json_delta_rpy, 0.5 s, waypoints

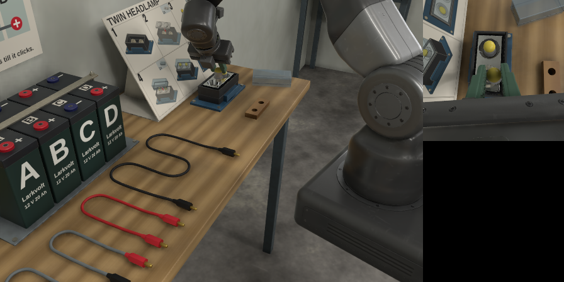R 612 -168 106, 22 -59 -78, -93 -36 1, 22. Base. Camera -95 657 585, 55 -62 -56, -75 -66 0

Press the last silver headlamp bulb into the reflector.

{"arm": {"position": {"x": 13.2, "y": 0.6, "z": -3.0}, "rotation": {"roll": -0.1, "pitch": -0.3, "yaw": 0.1}, "grip": 0.10}}
